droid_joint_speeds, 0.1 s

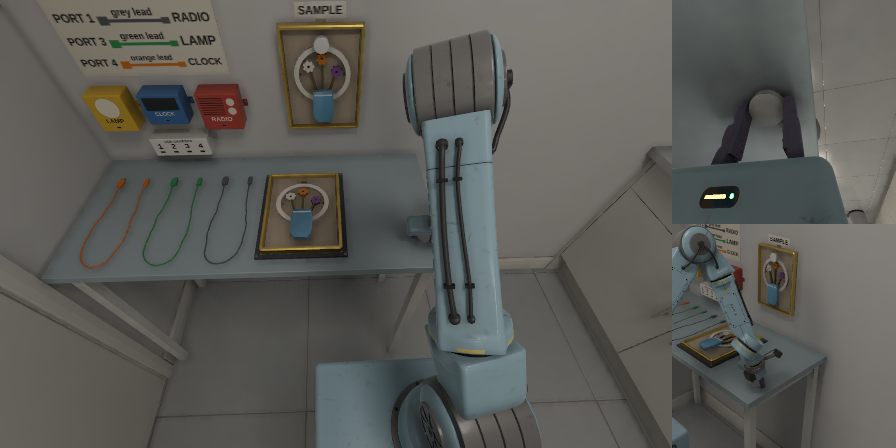R joints -11 40 -30 131 -66 -26 -108, 489 -89 17, 32 -1 -95, -1 -100 1, 37. Torso joints 489. Camera 15 181 670, 62 -3 -78, -5 -100 0

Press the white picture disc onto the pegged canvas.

[0.00, 0.00, 0.00, 0.00, 0.00, 0.00, 0.00, 0.62, 0.000]
